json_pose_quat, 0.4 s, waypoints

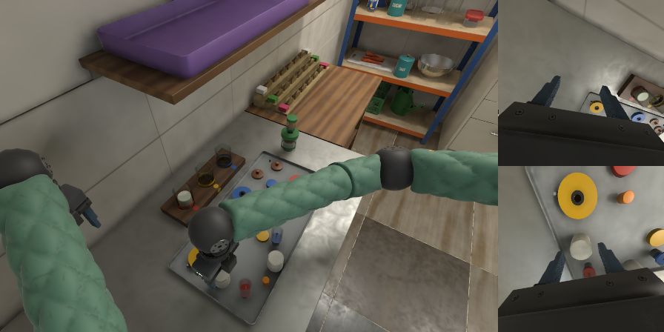R 804 55 63, 0 0 -100, 0 -100 0, 62. L 1060 200 205, 1 0 -100, 18 -98 0, 75. Base. Camera 599 232 725, 37 -57 -73, -84 -54 -1
{"right": {"position": [0.804, 0.055, 0.063], "rotation": [0.000, 1.000, 0.000, 0.001], "gripper": 0.062}, "left": {"position": [1.060, 0.200, 0.205], "rotation": [0.001, 0.996, 0.091, 0.003], "gripper": 0.075}, "base": [0.000, 0.000, 0.000]}

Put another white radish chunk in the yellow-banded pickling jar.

{"right": {"position": [0.804, 0.055, 0.051]}, "left": {"position": [1.060, 0.200, 0.204]}}
